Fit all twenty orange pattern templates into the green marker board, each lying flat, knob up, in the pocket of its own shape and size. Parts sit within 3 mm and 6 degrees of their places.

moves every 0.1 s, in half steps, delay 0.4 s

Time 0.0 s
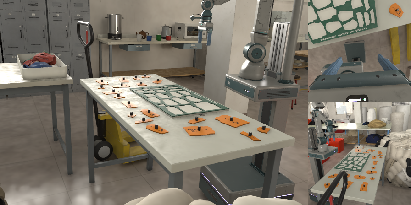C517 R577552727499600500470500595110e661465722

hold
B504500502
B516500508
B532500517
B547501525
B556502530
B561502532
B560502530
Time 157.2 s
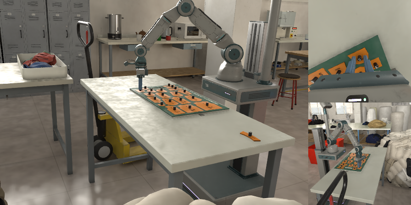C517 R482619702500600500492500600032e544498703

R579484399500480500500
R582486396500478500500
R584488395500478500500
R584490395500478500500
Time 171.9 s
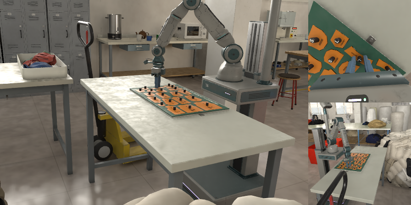C517 R508623723500600500537500593024e553489709

R549392491
R569382487
R567402488
R547440492
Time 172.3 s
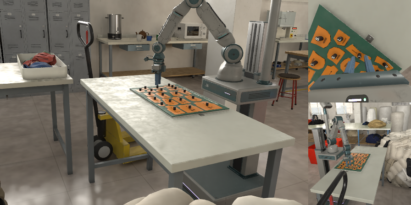C517 R509615723500600500537500593032e556486709

R520476496
hold
R500498500500500500500
hold
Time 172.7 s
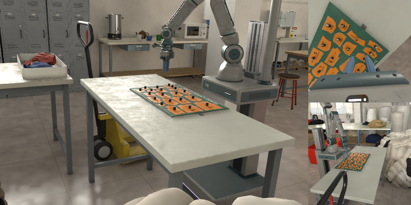C517 R522593721499600500537500593032e581472705

hold
hold
hold
hold
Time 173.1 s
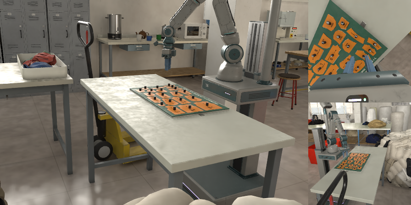C517 R522592720500600500537500593032e583471705

hold
hold
hold
hold
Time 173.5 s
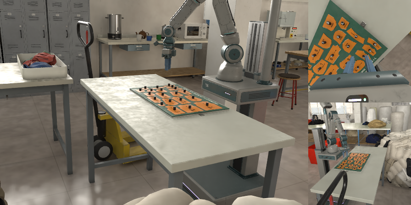C517 R522593720500600500537500593032e583471705

hold
hold
hold
hold
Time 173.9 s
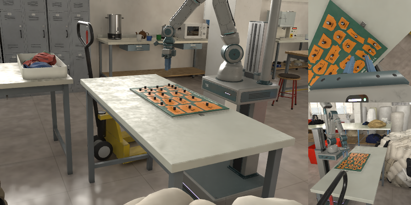C517 R522593720500600500537500593032e583471705

done
